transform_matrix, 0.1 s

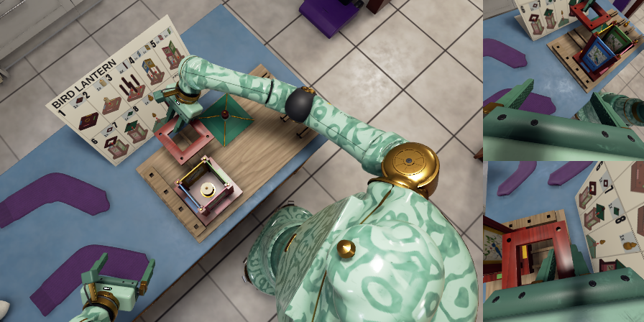R 628 -105 1008, 16 56 -81, 97 -26 1, 28. L 479 265 1097, 27 -57 -78, -90 -44 1, 110. Base. Camera 278 56 1938, 12 -19 -98, -84 -54 0
right matrix: 0.207 0.966 0.156 0.628 0.786 -0.259 0.562 -0.105 0.583 0.006 -0.813 1.008; gripper: 0.028
left matrix: 0.345 -0.899 0.269 0.479 -0.698 -0.437 -0.567 0.265 0.627 0.007 -0.779 1.097; gripper: 0.110
base: 0.000 0.000 0.000

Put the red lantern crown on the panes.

right matrix: 0.206 0.967 0.151 0.620 0.785 -0.255 0.565 -0.099 0.585 0.002 -0.811 1.059; gripper: 0.000
left matrix: 0.345 -0.899 0.270 0.479 -0.699 -0.437 -0.566 0.265 0.627 0.007 -0.779 1.097
